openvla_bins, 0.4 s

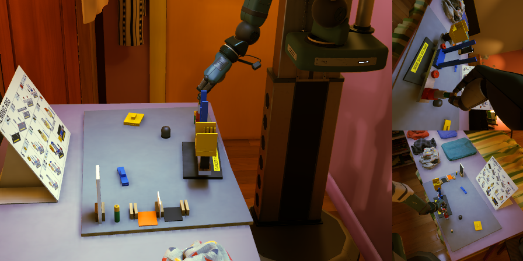R 18 -111 1760, -46 66 59, -48 37 -79, 2, tips 16 34 124, 16 57 125, 6 45 63. Base. Camera 885, 4 -89 -46

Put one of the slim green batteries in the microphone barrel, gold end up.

128 134 131 128 128 128 0 128 128 128 128 128 128 128 128 128 128 128 128
